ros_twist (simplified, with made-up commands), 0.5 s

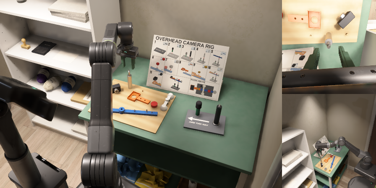R 688 329 170, 0 0 -100, -21 98 0, 45. Camera -343 -483 1143, 60 43 -67, 56 -83 -3

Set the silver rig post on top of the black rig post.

twist: {linear: {x: 0.000, y: -0.003, z: -0.041}, angular: {x: 0.00, y: 0.00, z: 0.00}}
gripper: {position: 0.045}
